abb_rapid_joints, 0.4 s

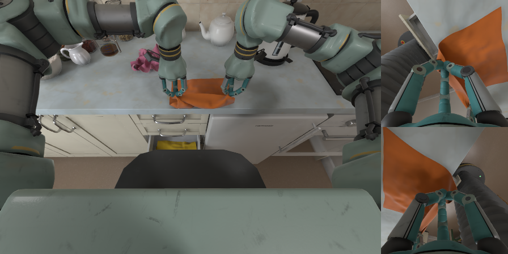R joints 87 36 -78 108 134 -124 -65, 470 -153 994, 0 0 -100, -100 -1 0, 0, tips 0 -2 146, 0 7 144, -9 -2 145. L joints 100 22 -96 102 -114 104 48, 468 55 994, 0 0 -100, 100 1 0, 0, tips 0 5 147, 7 -5 146, -7 -3 146. Torso joints 368. Base. Head 0 60. Camera 93 -1 1386, 50 0 -87, 0 -100 0
T_ROB_R: MoveAbsJ [87.2,35.5,-78.4,108.1,134.5,-124.5,-64.7], vmax, fine, tool0;
T_ROB_R: g_MoveTo 0.0;
T_ROB_R: Set_thumb [0.0,-2.3,145.6];
T_ROB_R: Set_index [-0.3,7.4,143.5];
T_ROB_R: Set_middle [-9.4,-1.8,145.5];
T_ROB_L: MoveAbsJ [99.8,21.6,-96.0,102.5,-114.1,103.7,48.5], vmax, fine, tool0;
T_ROB_L: g_MoveTo 0.0;
T_ROB_L: Set_thumb [0.0,4.7,146.9];
T_ROB_L: Set_index [7.3,-5.1,145.8];
T_ROB_L: Set_middle [-6.5,-2.7,145.8];
Set_torso [368.3];
Set_base [0.0,0.0,0.0];
Set_head [-0.1,59.9];

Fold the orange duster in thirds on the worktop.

T_ROB_R: MoveAbsJ [84.5,33.1,-76.8,101.3,131.1,-125.2,-70.7], vmax, fine, tool0;
T_ROB_R: g_MoveTo 49.3;
T_ROB_R: Set_thumb [0.0,28.2,120.1];
T_ROB_R: Set_index [-29.8,-17.5,108.3];
T_ROB_R: Set_middle [31.2,-17.8,106.6];
T_ROB_L: MoveAbsJ [98.5,20.7,-97.4,97.1,-114.9,102.3,45.6], vmax, fine, tool0;
T_ROB_L: g_MoveTo 50.2;
T_ROB_L: Set_thumb [0.0,-29.2,119.4];
T_ROB_L: Set_index [-30.2,18.0,106.6];
T_ROB_L: Set_middle [31.1,17.7,106.5];
